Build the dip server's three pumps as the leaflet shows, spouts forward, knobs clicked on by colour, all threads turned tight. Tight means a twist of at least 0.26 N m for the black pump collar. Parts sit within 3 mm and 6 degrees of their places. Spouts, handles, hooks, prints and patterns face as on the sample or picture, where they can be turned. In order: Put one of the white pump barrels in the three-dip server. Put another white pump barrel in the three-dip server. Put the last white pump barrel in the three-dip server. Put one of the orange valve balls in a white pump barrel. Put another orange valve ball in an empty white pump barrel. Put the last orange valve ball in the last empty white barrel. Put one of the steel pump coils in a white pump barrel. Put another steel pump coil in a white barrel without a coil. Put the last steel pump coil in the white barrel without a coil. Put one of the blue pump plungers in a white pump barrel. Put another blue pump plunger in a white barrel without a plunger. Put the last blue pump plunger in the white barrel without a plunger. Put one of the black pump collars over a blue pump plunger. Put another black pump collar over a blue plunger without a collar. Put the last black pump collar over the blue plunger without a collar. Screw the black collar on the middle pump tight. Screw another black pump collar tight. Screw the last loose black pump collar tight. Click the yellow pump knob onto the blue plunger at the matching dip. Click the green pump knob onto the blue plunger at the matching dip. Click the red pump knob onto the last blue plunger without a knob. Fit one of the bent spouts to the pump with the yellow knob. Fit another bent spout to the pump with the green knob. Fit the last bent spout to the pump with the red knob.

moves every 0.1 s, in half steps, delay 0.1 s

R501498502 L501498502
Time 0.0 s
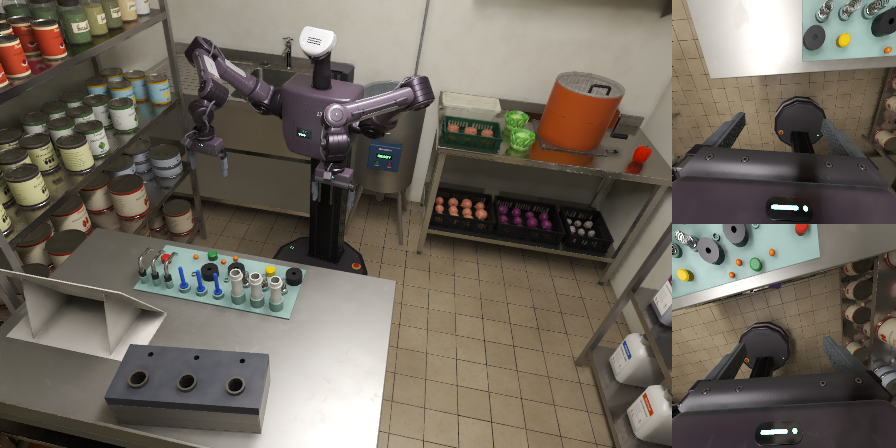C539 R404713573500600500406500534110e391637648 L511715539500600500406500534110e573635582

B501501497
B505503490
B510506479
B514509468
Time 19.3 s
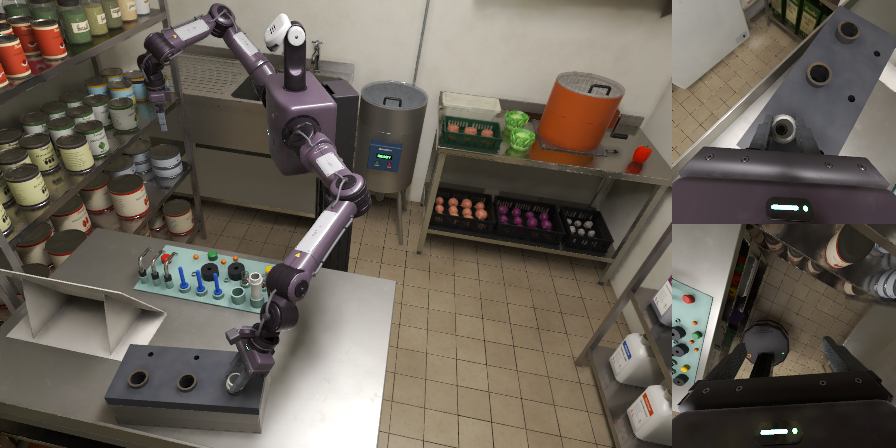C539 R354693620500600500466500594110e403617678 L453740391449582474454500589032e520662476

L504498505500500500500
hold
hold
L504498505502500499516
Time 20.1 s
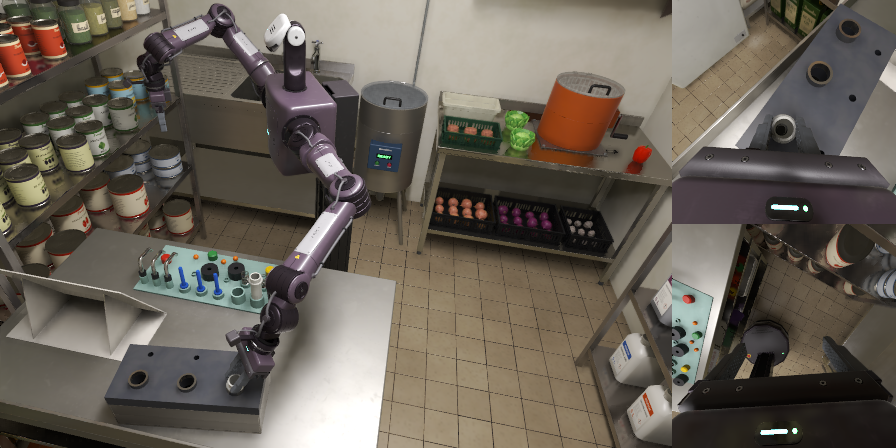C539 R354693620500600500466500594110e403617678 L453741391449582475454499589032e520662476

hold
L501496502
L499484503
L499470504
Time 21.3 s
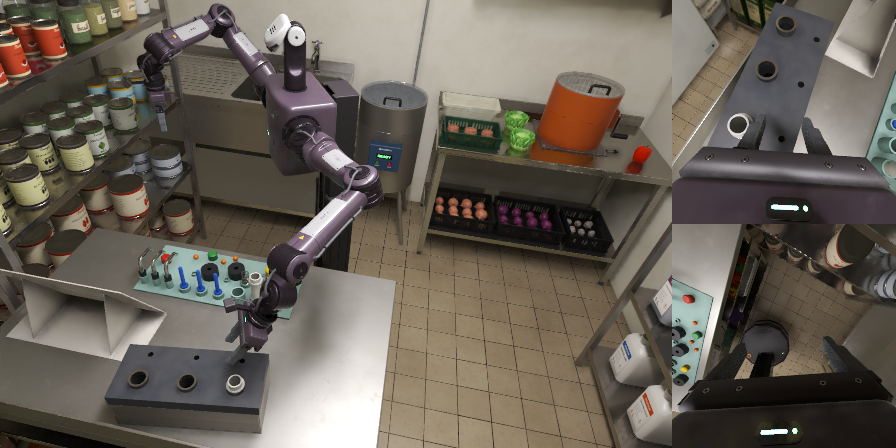C539 R354693620500600500466500594110e403617678 L449734412444582489481500598052e529657481

L502504615500530500500
L505502616500528500500
L508502615501526502500
L510502613501524502500
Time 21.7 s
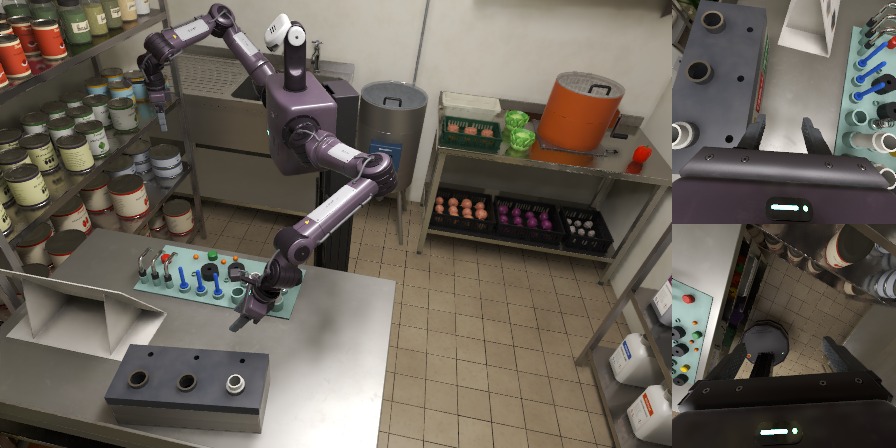C539 R355693620500600500466500594110e403617678 L449735437443582503505500600052e538652488

L512502614500522500500
L512502614500520500500e528488533
L513504611502520499500e529494530
L513504605502520499500e521490527
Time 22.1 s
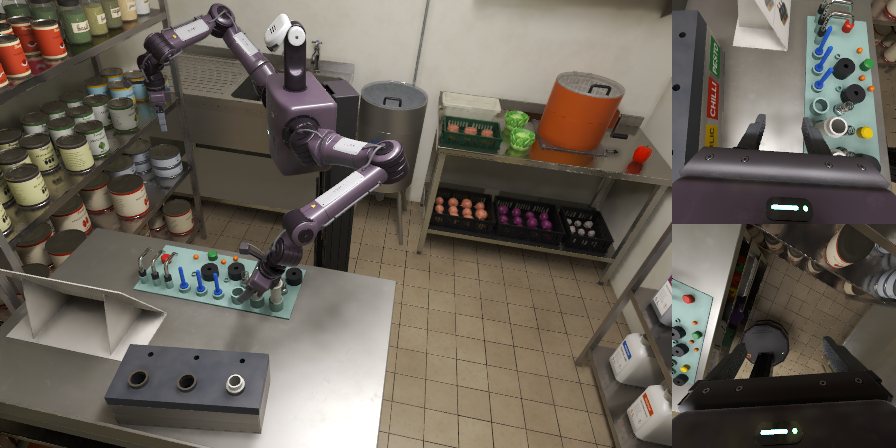C539 R354693620500600500466500594110e403617678 L451736465444582513523500597052e547647499

L511506591501518502500
L509510573501514502500
L507512546500508500500
L504512524500504500500
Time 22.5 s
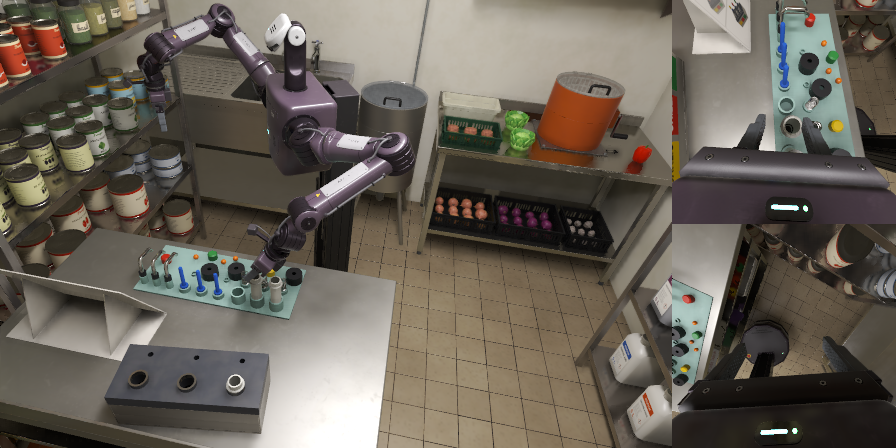C539 R354693620500600500466500594110e403617677 L452738481446582519534500594052e549645502

L501508510
hold
hold
hold
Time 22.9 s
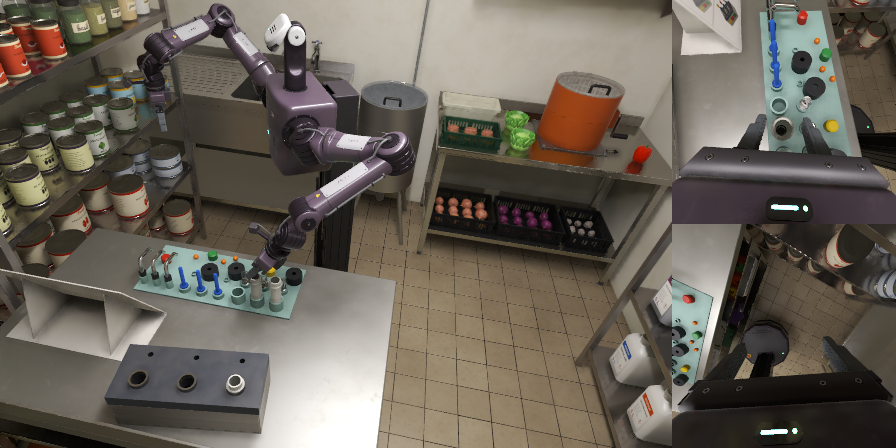C539 R354693620500600500466500594110e403617677 L453740484446582520536500593052e549645502

hold
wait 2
L502500499
hold
hold
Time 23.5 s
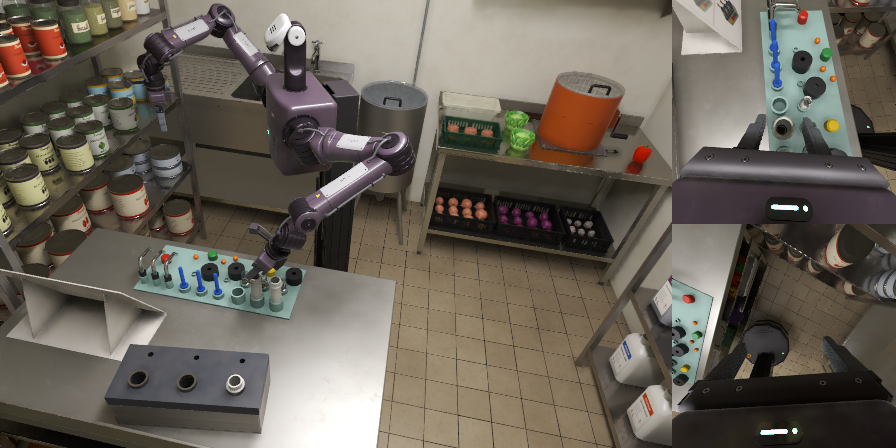C539 R354693620500600500466500594110e403617678 L453740484446582520535500594052e549645502

hold
L499508504499502498500
L499518504
L499526503
L501528502
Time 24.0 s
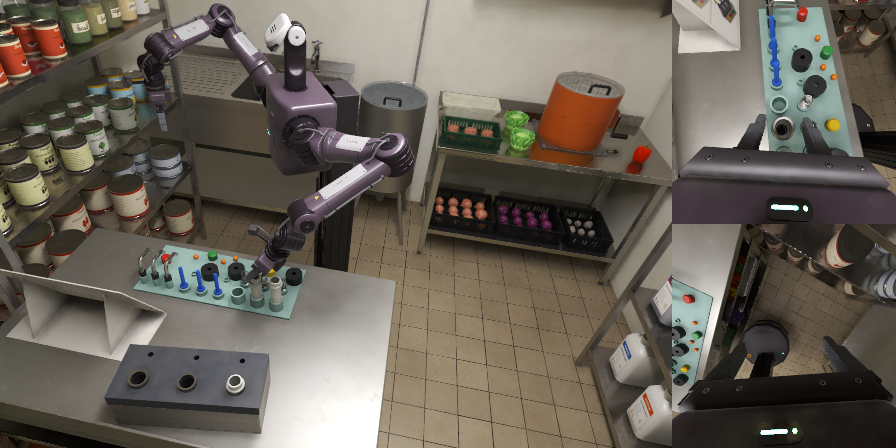C539 R354693620500600500466500594110e403617678 L452742484447582521536500593052e548646501

L503522501
L503516501
hold
hold
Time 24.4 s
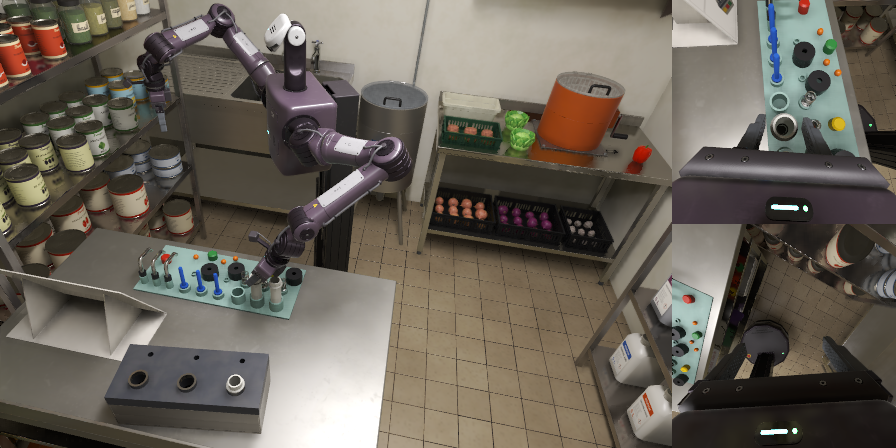C539 R354693620500600500466500594110e403617678 L452748484447582521536500593052e546647498

hold
L501498504500500500477
hold
hold
hold
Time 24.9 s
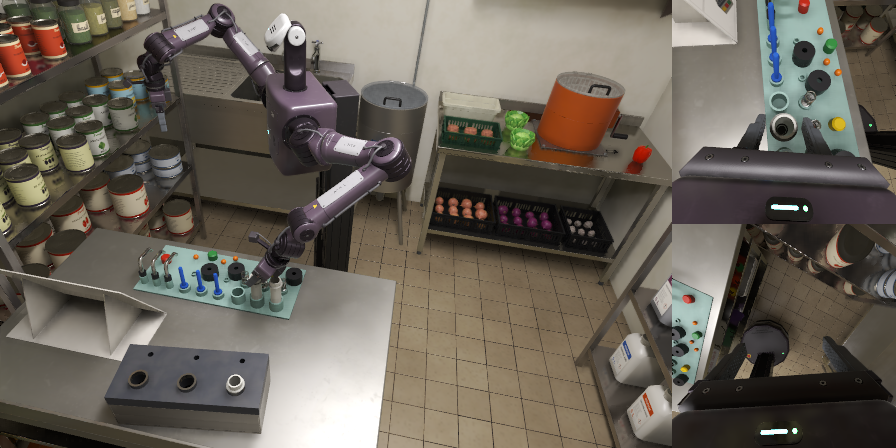C539 R354693620500600500466500594110e403617678 L452748484447582521536500593048e546647498

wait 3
L501498502500500500495
hold
hold
L501484502
L501466502
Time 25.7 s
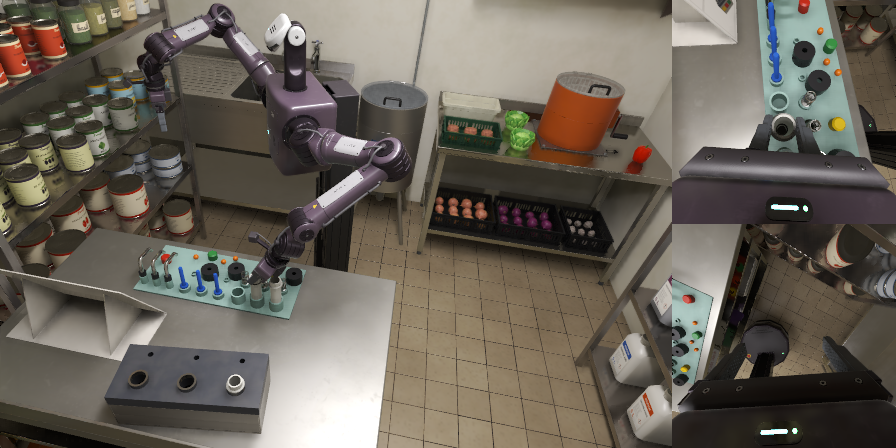C539 R354693620500600500466500594110e403617678 L452748484447582521536500593032e546647498

L501440504
L500418500
L491414484500494500500e516496522
L476424466500486500500
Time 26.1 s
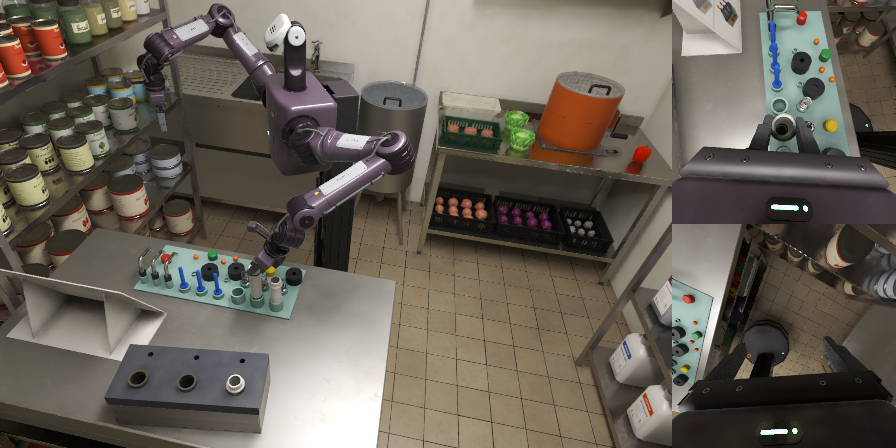C539 R354693620500600500466500594110e403617678 L452736484447582521536500593032e549644503

L460442442500478500500
L449456422501470502500
L442470414501466502500
L441478410500466500500
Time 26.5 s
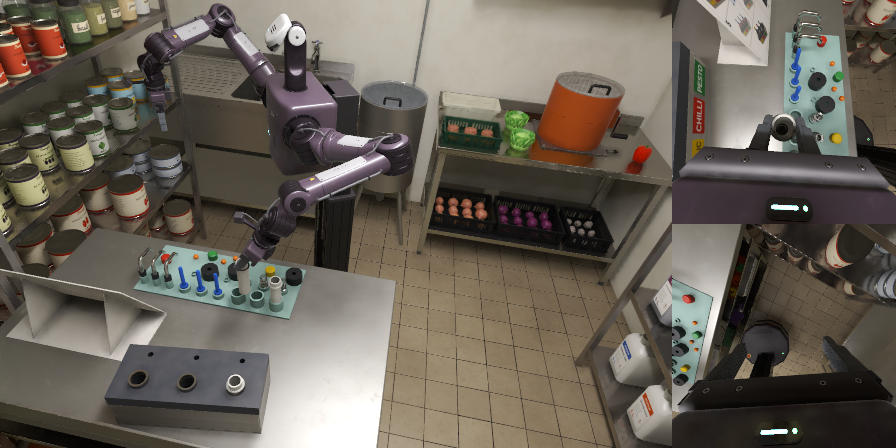C539 R354693620500600500466500594110e403617677 L444722471444582512521499598032e547646500

L441482410498464501500
L442480412498464501500
L443480411498464501500
L443482411500464500500
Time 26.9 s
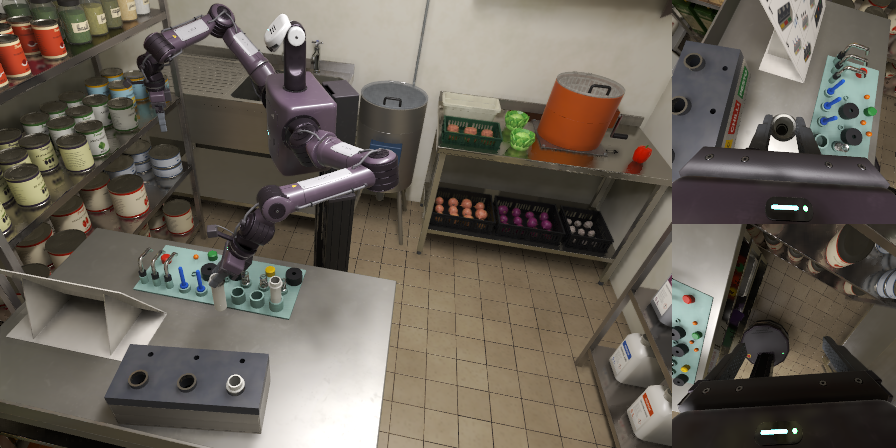C539 R354693620500600500466500594110e403617678 L431718451443582497494499600032e537651488

L443482409500464500500
L443482409497464499500
L443482411497464499500
L443482411498464501500
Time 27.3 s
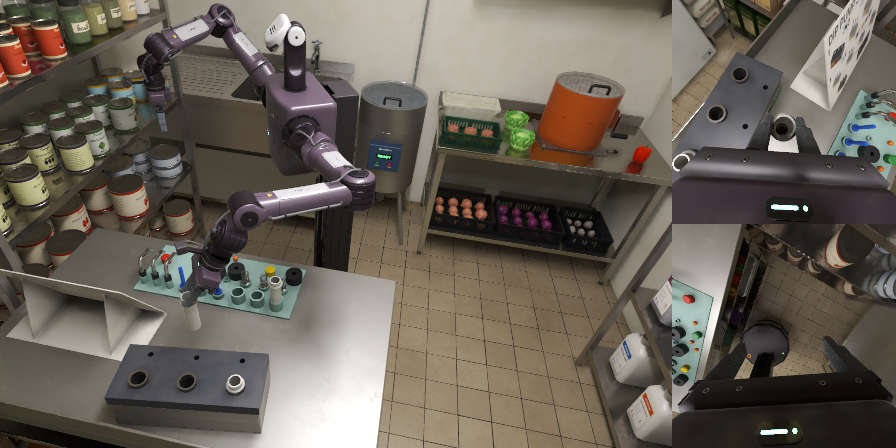C539 R354693620500600500466500594110e403617678 L418715430446582482467499594032e522659477

L445482411498464501500
L446482412498466501500e384536481
L448482420497468499500e384518492
L455482428497470499500
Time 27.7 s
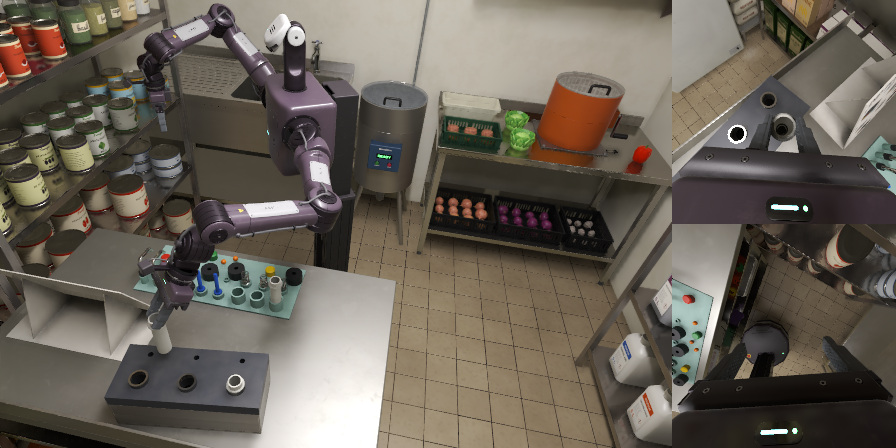C539 R354693620500600500466500594110e403617678 L406712410453582469443498582032e499670471

L464490442497476499500
L475494456498482501500
L487500473498488501500
L496504487496494499500
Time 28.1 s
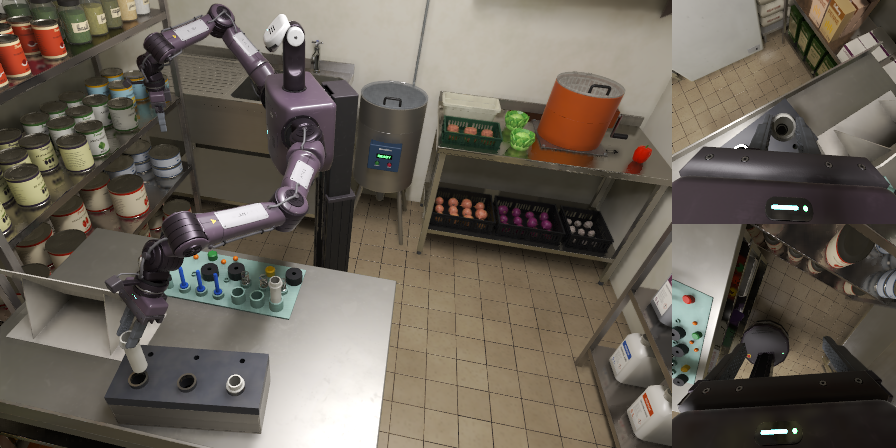C539 R354693620500600500466500594110e403617678 L397710396460583461429499570032e479670471

L499504496
hold
hold
hold
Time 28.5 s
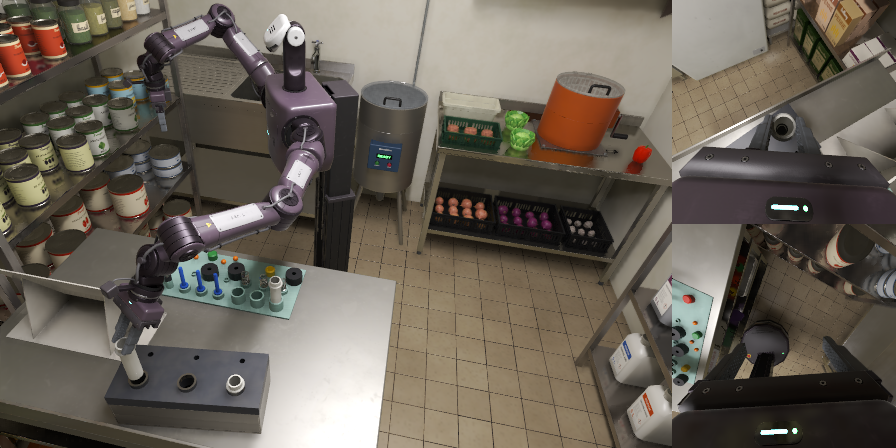C539 R354693620500600500466500594110e403617678 L396712394461582458427500568032e477670472

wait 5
L504496505
hold
hold
hold
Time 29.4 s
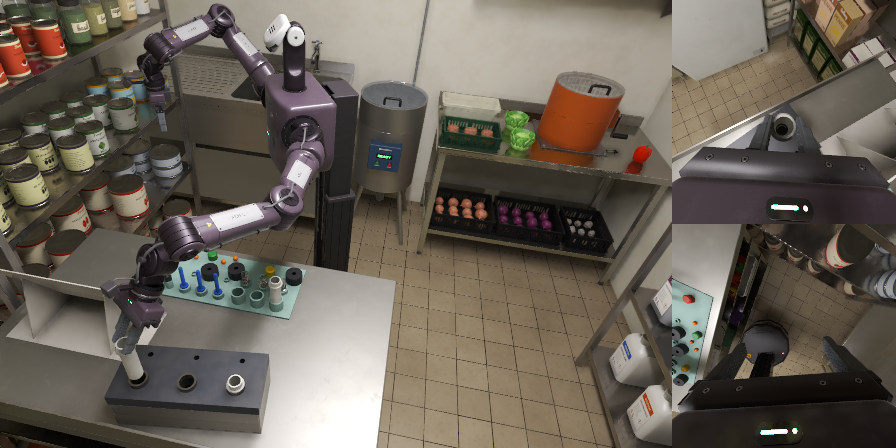C539 R354693620500600500466500594110e403617678 L396711394461582458427500568032e477670472

L506502504
L508508504
L507512502
L503514503499500503500
L501516504
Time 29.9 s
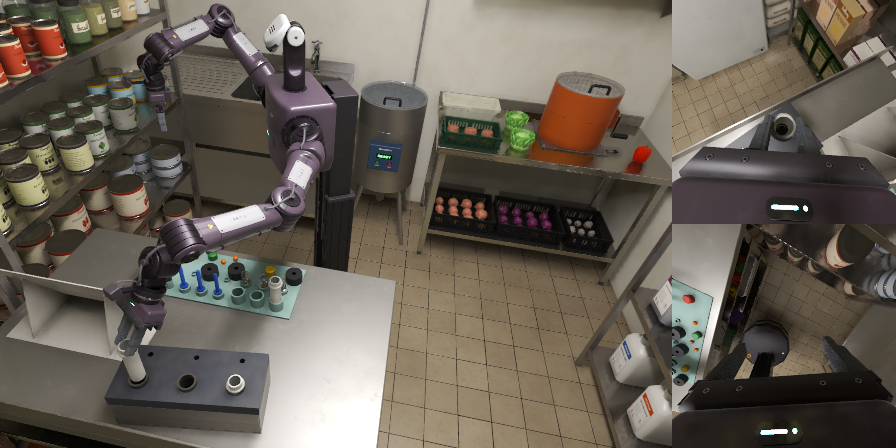C539 R354693620500600500466500594110e403617678 L397714394461582458427500568032e479671472

L501520504
L501526504
L502532506
L504536505
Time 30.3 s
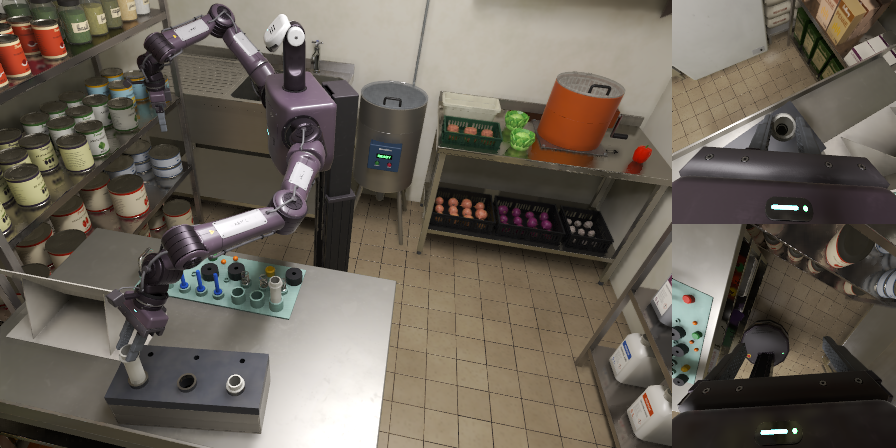C539 R354693620500600500466500594110e403617678 L397719394460582458427500568032e480673472

L503536503
L504552505
L498548501
L501536502
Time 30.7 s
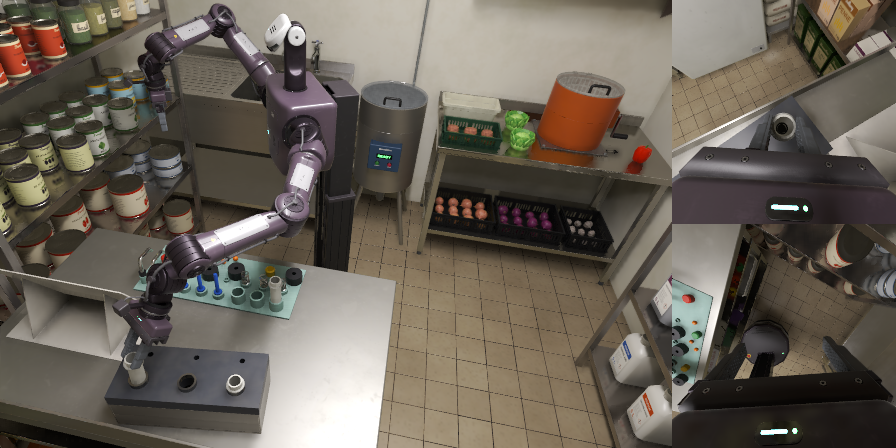C539 R355693621500600500466500594110e403617678 L397727394460581458427500568032e481676472

L504532505
L504530507
L504532505
L503526503
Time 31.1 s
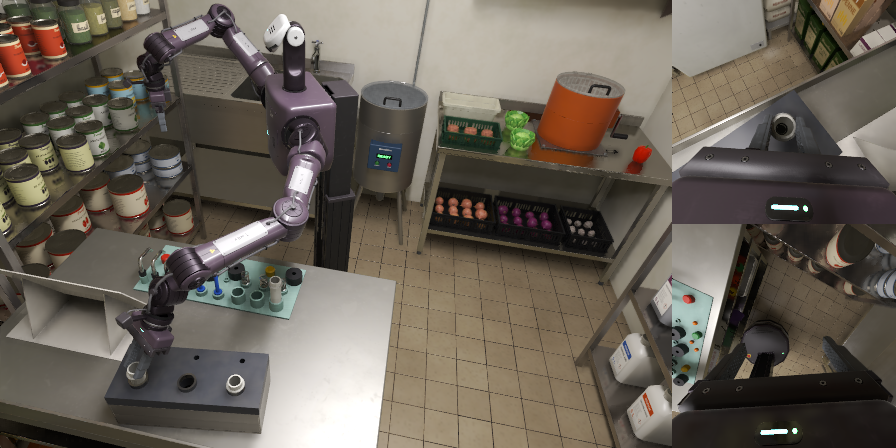C539 R354693620500600500466500594110e403617678 L397736394460581458427500568032e482679472

L504518505
L502506506
hold
L504498505
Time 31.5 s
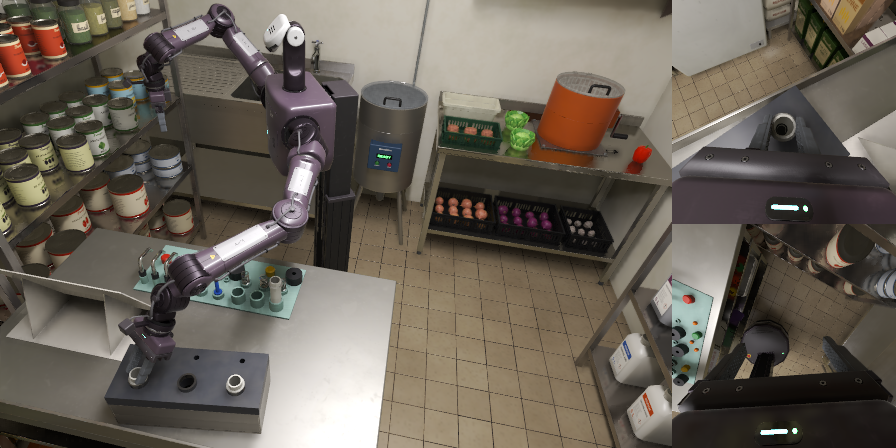C539 R354693620500600500466500594110e403617678 L397740393460581458427500568032e482681472

hold
L504498505501500497515
hold
L504498505500500500500
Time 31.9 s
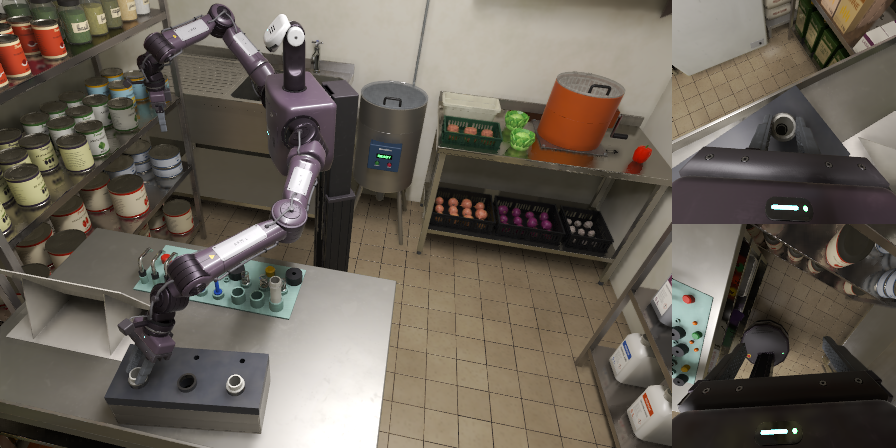C539 R354693620500600500466500594110e403617678 L397740393461582458427500568032e481681473

hold
hold
hold
L501494504
L501484504
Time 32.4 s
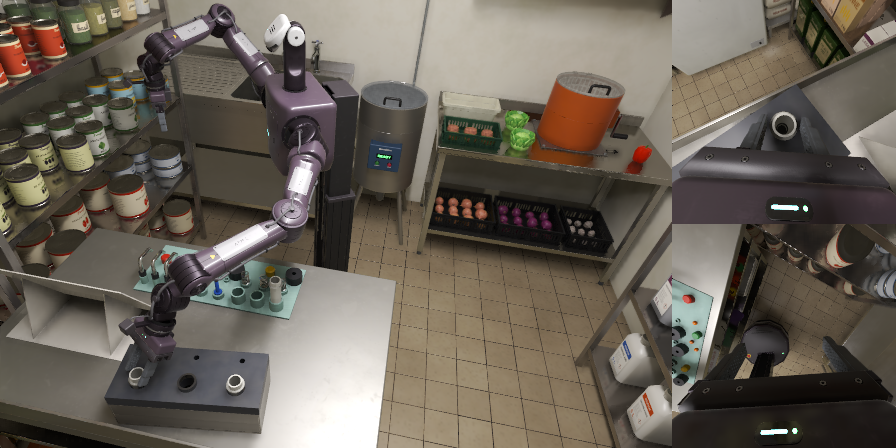C539 R355693620500600500466500594110e403617678 L397741394461582458427500568047e481681473

L502472506
L508466512500502500500
L518466522499506498504
L535476541501514496500
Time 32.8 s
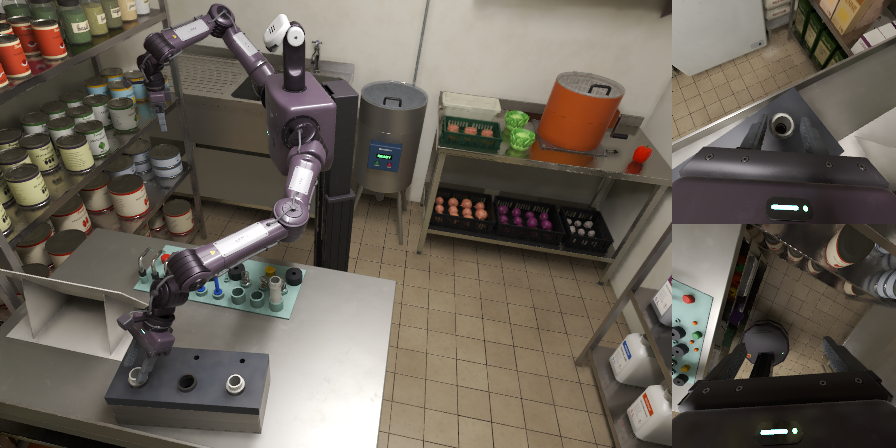C539 R354693620500600500466500594110e403617678 L397736395460582458427500569047e483679472

L551488559503520495500
L562496574503524495500
L567500583502526493500
L570502586502528493500
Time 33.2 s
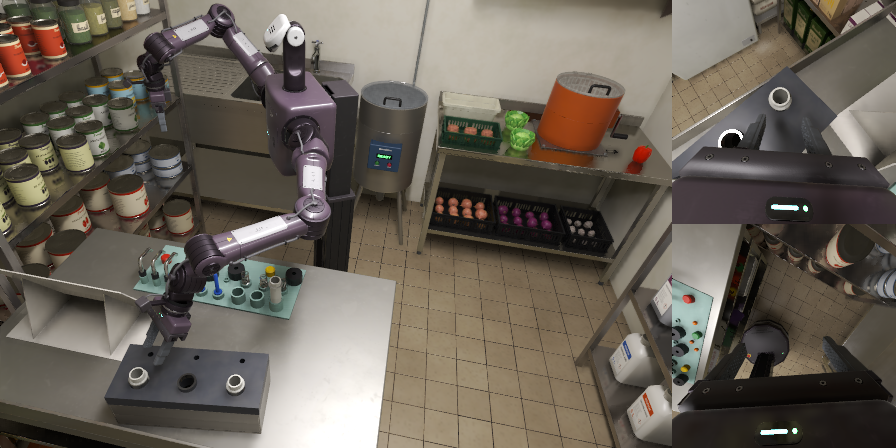C539 R355693620500600500466500594110e403617678 L409733408458584465439502579051e505672472

L570504586504528492500
L569504587504528492500
L569504587504530492500e564440527
L570504586504530492500
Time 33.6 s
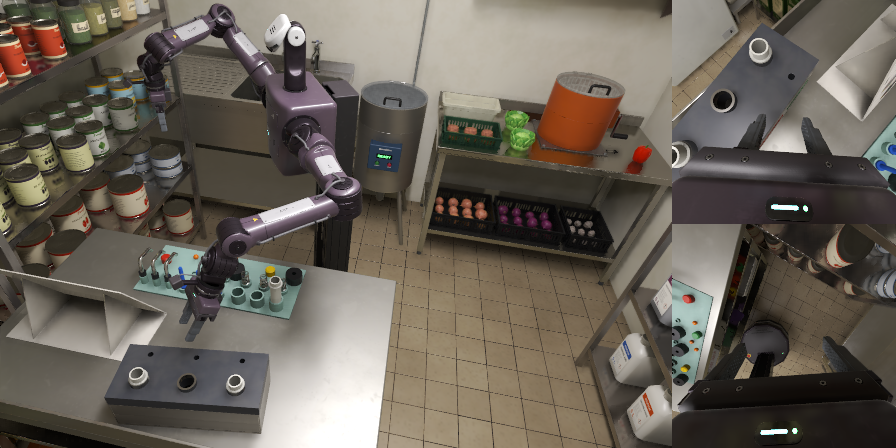C539 R355693620500600500466500594110e403617678 L422734424457586474455504589051e518661476

L572504586504528492500
L572506586504528492500
L570504584504528492500
L570502584504528492500
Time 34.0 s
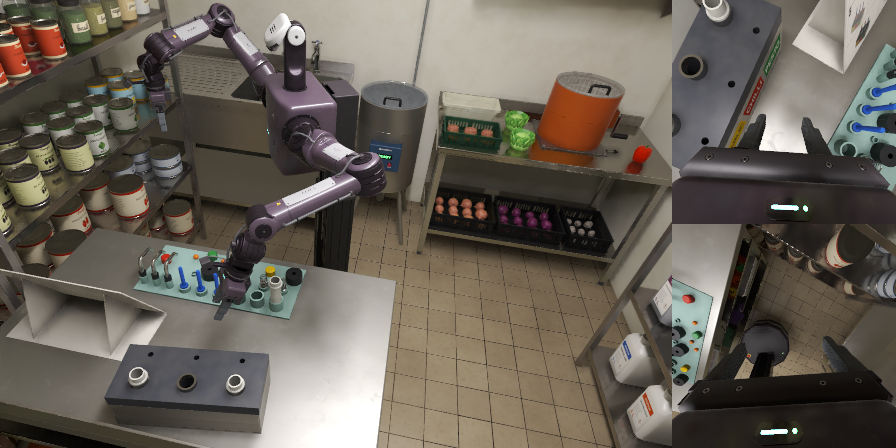C539 R355693620500600500466500594110e403617678 L437735443458589486475504597051e531648484

L572504584502528493500
L572504584502528493500
L569502583504528492500
L566502579504526494500
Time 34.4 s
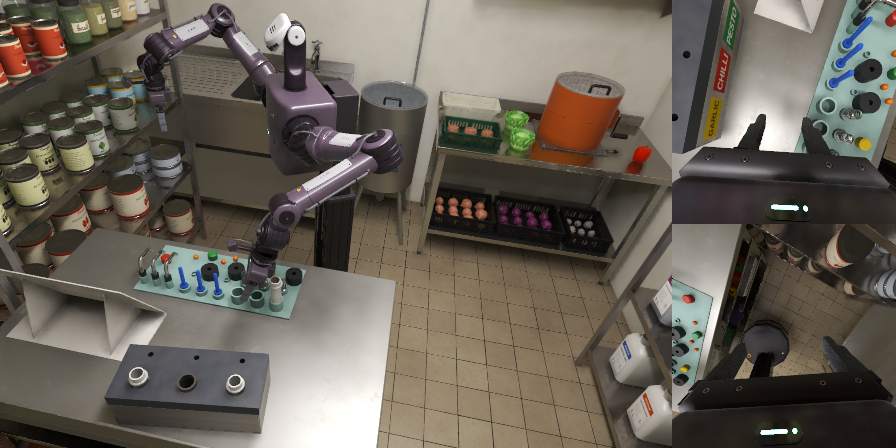C539 R354693620500600500466500594110e403617678 L452736461461592496496503600051e540638496

L562504572503524495500
L550508557503520495500
L538510544503514495500
L524512528501508497500
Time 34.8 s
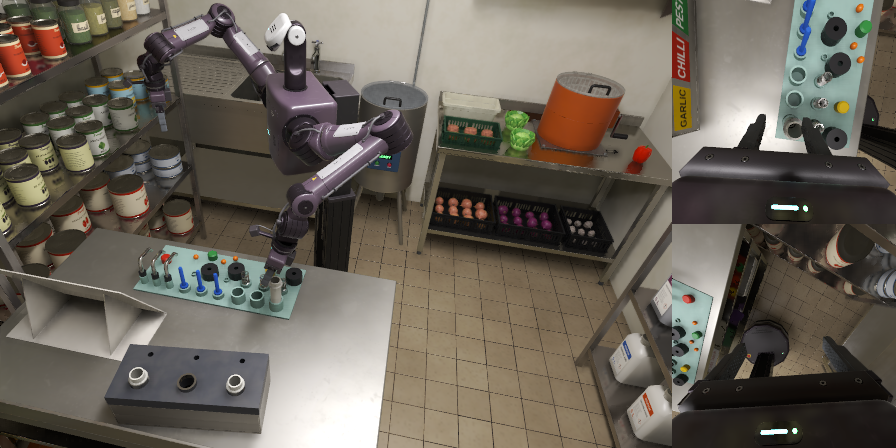C539 R355693620500600500466500594110e403617678 L465738477465593505515501599051e545631506

L513512515499504498500
L506508506
hold
L503500501
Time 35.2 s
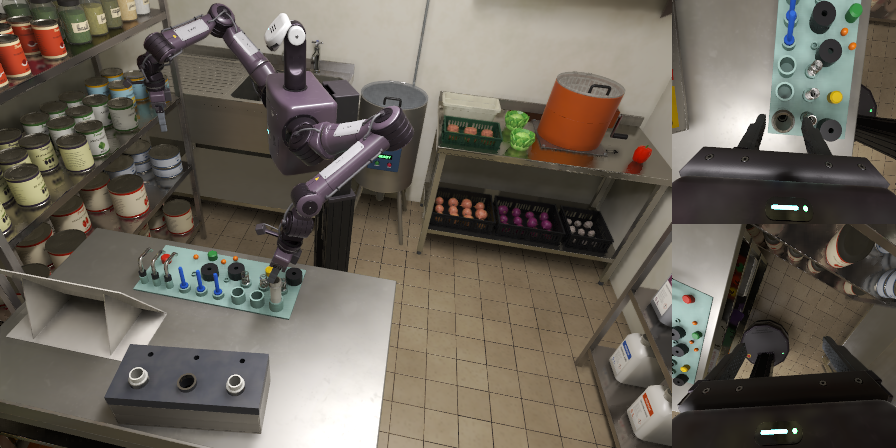C539 R354693620500600500466500594110e403617677 L468740481467594506519500598051e545630508

hold
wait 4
L500500500
hold
hold
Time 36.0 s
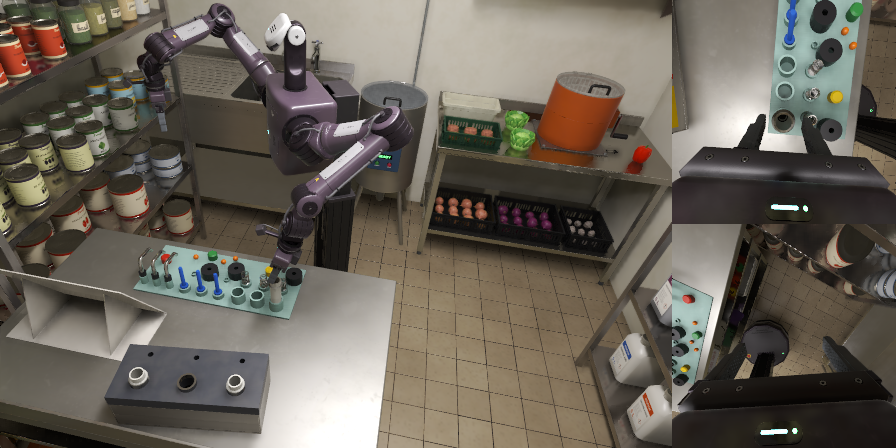C539 R354693620500600500466500594110e403617678 L468741481467594506518500598051e545630507

hold
L499508504500502500500
L499518504
L499526503500502500500
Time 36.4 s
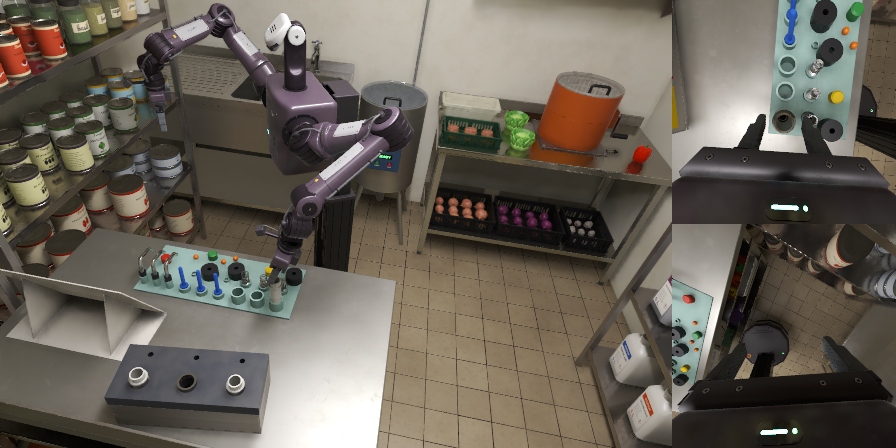C539 R354693620500600500466500594110e403617678 L468741481467594507519500598051e545631506

L501528502
L503526501
L503518501
L501508504
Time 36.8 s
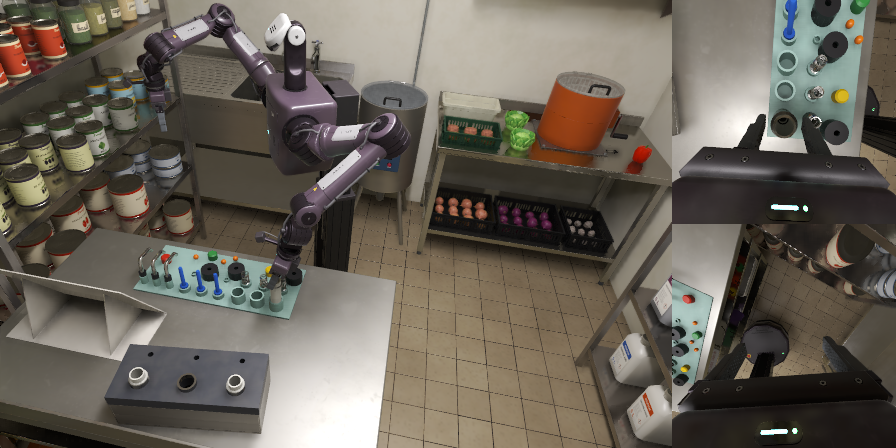C539 R354693620500600500466500594110e403617678 L468748481467594507520500598051e543633502

hold
hold
L501498502500500500478
hold
hold
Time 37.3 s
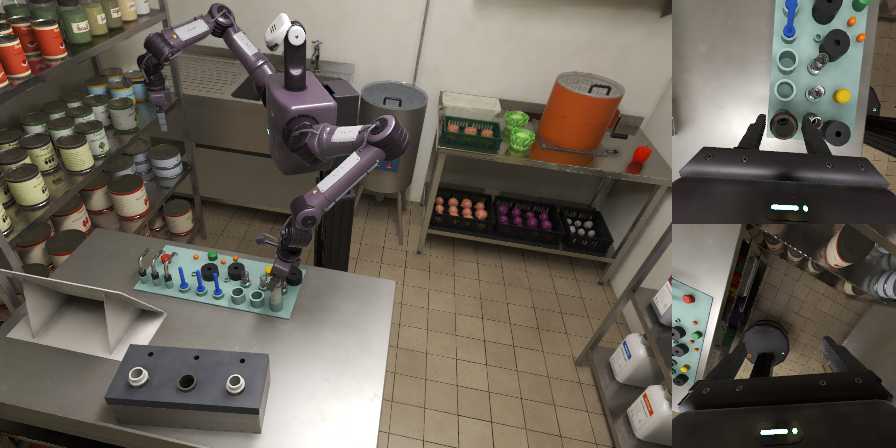C539 R354693620500600500466500594110e403617678 L468749481467594507520500598051e543634501

hold
hold
hold
hold
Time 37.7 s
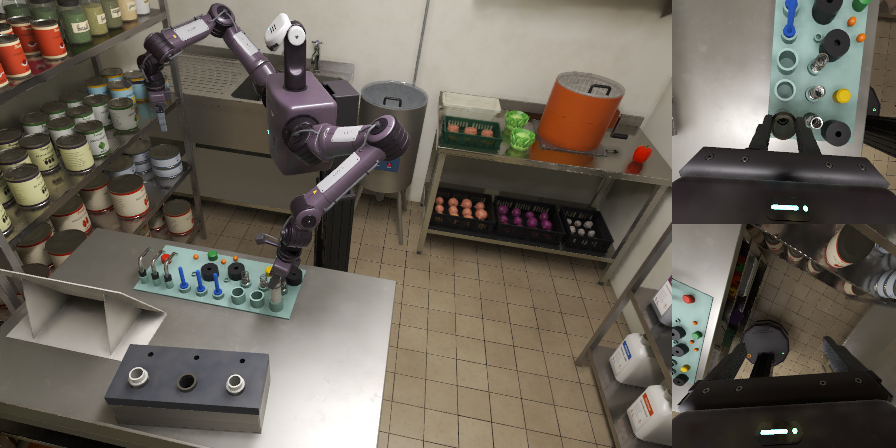C539 R354693620500600500466500594110e403617678 L468749481467594507520500598032e543634501

hold
L503486501500500500495
L503468501e513494519
L501444504
L501422504
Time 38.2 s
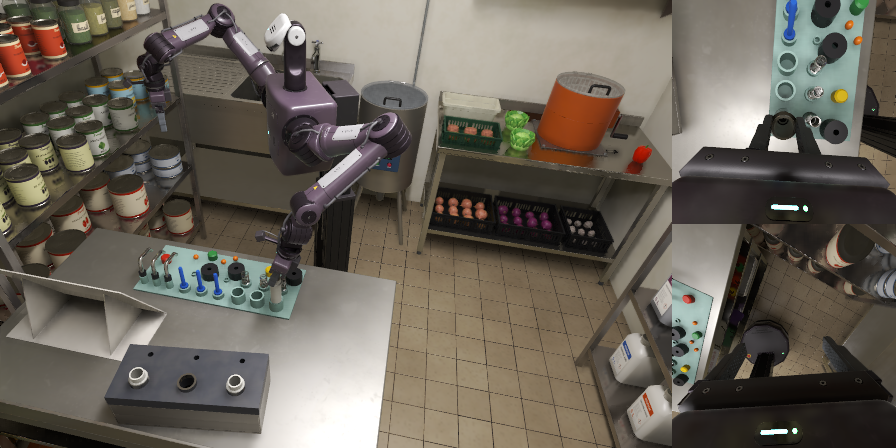C539 R354693620500600500466500594110e403617678 L468744481467594507520499598032e544633504

L501408504e527488550
L501406502e537516543
L501418502e538538525
L501434502e528542510
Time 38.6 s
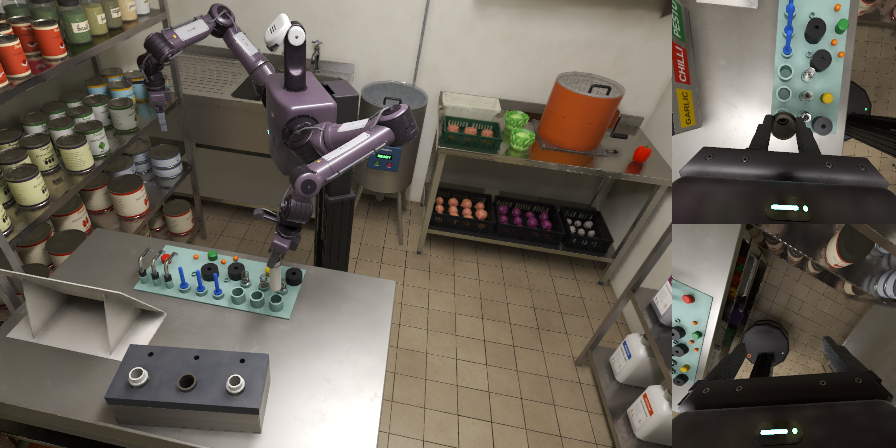C539 R354693621500600500466500594110e403617677 L468725481467594507520500598032e550631514

L500456500e519530500
L500472500e506518494
Le504510494
hold
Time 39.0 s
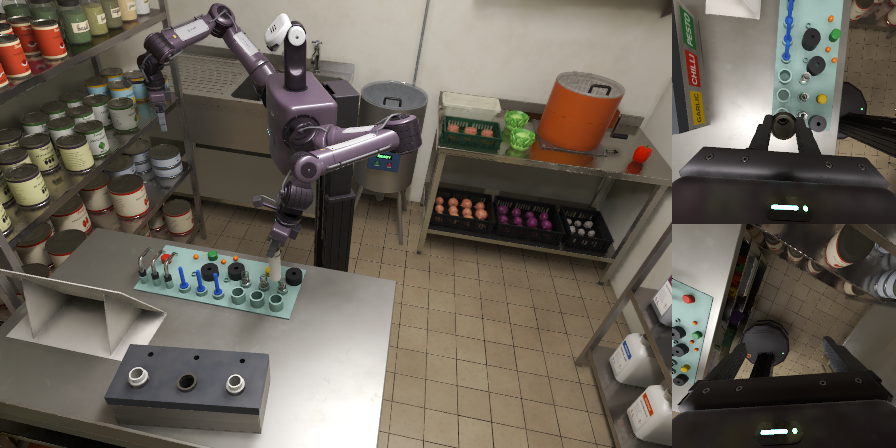C539 R354693620500600500466500594110e403617677 L468716481467594507520500598032e554638516

hold
hold
B501500497
B504499487
L501498502 B509497472
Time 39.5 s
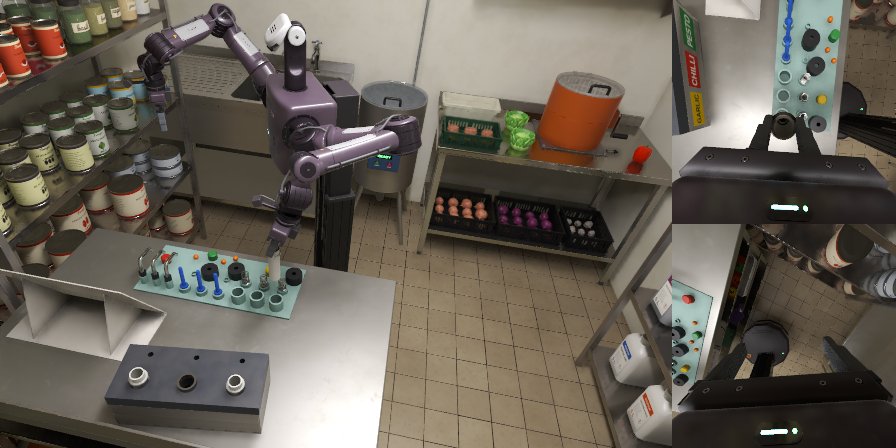C539 R355693621500600500467500594110e403617678 L467716481467594507521500598032e554639516

B515495458
B519494447
B521493438
B523492432
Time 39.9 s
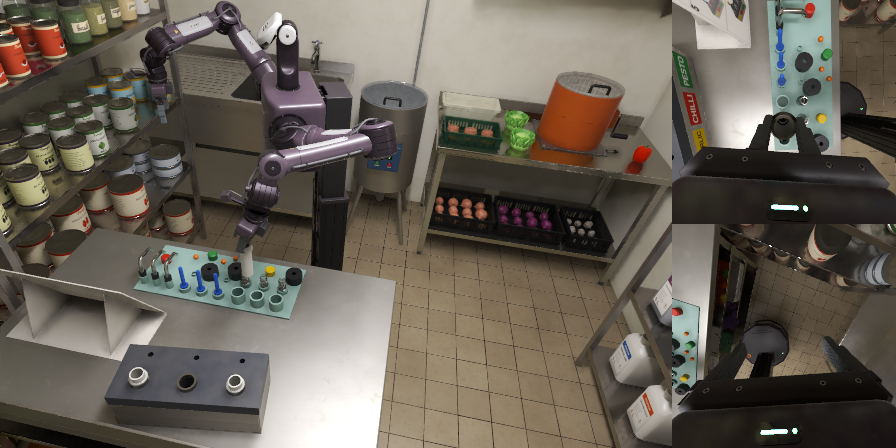C539 R351693640500600500480500598110e406617687 L443716485468594512534499594032e537639508

B524491429
B524491429
B523492432
B521493438
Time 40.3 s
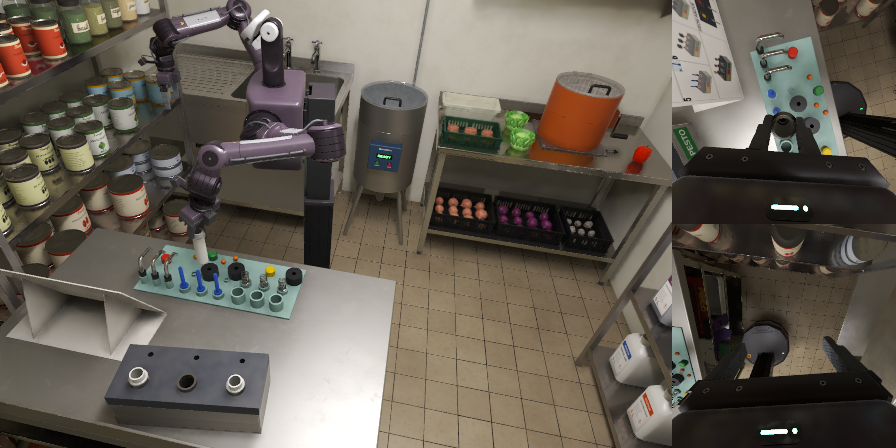C539 R350693669500600500502500600110e415617704 L407716498472594518554500584032e504638501

B517494447
L504498501501500502500 B514495458
B510497471
B505499486
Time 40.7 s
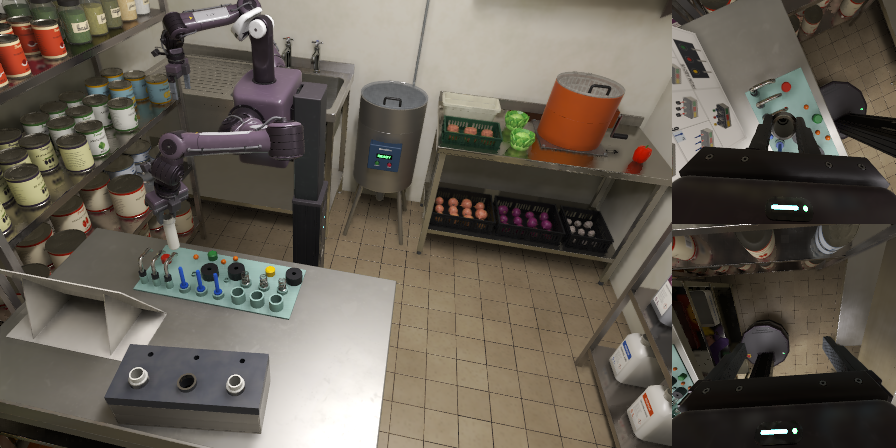C539 R354693690500600500517500599110e424617715 L383716512474594523566500575032e479639500

hold
hold
L505498490500496500500e499506496 B500500500
L506498481500492500500e505516496
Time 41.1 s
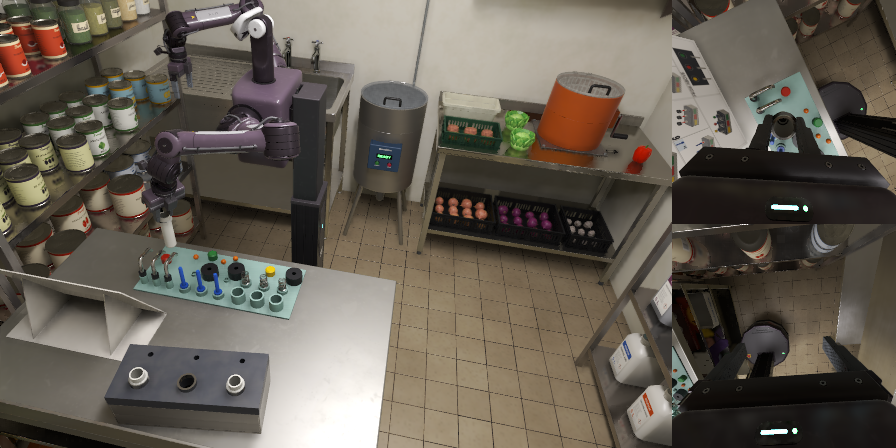C539 R355693691500600500518500598110e426617716 L382716513474594523566500575032e475639500

L512496465500484500500e516530497
L520494445500476500500e523540501
L529494427500470500500e527526510
L533494415500466500500e522510516
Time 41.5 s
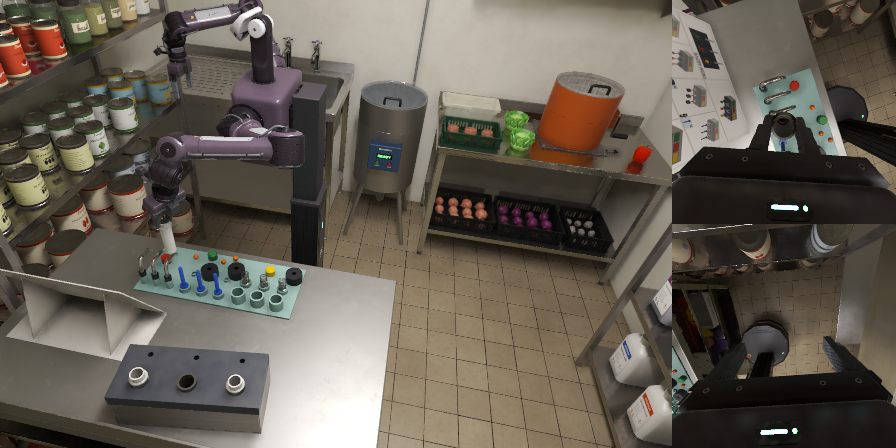C539 R354693691500600500518500598110e425617716 L386715501471594519552499585032e480646501

L532492412498464501500e520522510
L530494412498464501500e515542499
L530494412499464498500e508544493
L532494412499464498500e502536493
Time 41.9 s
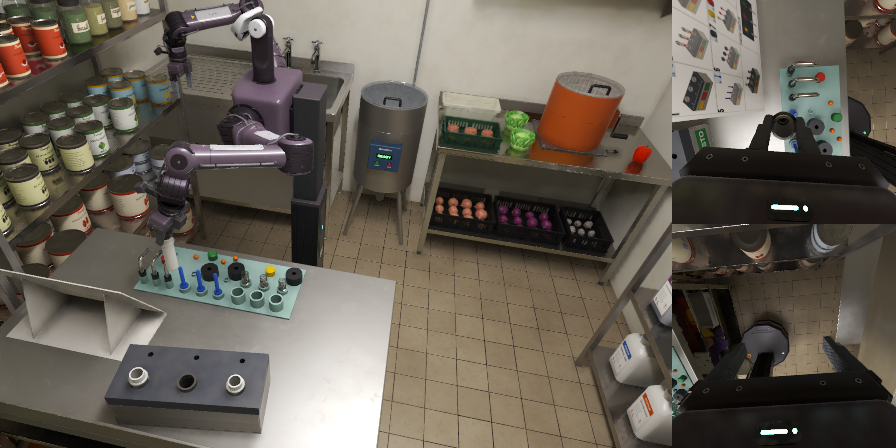C539 R355693691500600500518500598110e425617716 L392714484467594511530500595032e484651503

L532492412498462501500e504522499
L533492413498462501500e500504500
L535492415500464500500e496490499
L535492413500464500500e494476500
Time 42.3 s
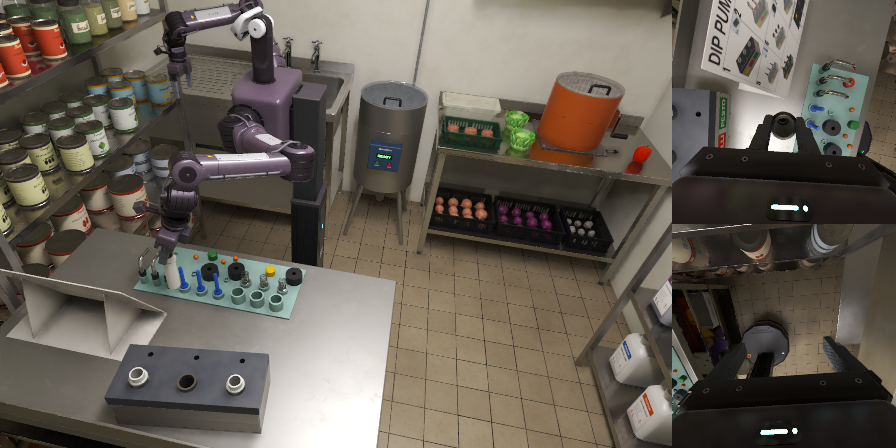C539 R355693691500600500518500598110e425617716 L399713464466594501503499600032e485656502

L532492412498464501500e489466499
L532494412497464499500e486468496
L533494413497464499500e480480490
L533492413498464501500
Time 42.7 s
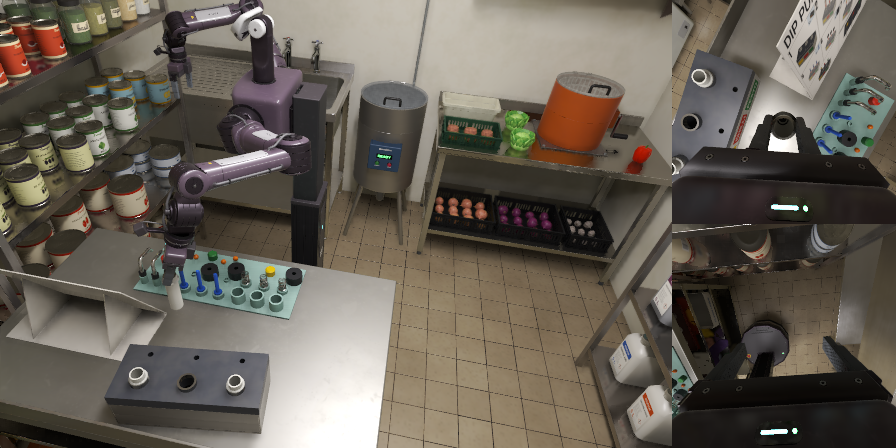C539 R355693691500600500518500598110e425617716 L406712444467594492475500597032e482650502

L535492413500464500500
L535492413500464500500
L535492413498464501500
L535492415498462501500
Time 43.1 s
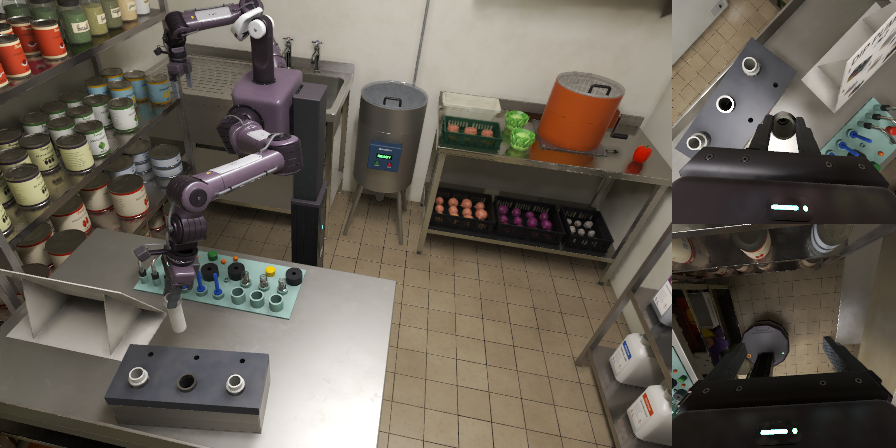C539 R355693691500600500518500598110e425617716 L413711425470594483449499586032e477647498

L535492415500462500500
L533492415500464500500
L531494420497466499500e437488474
L529496429497470499500e433488476
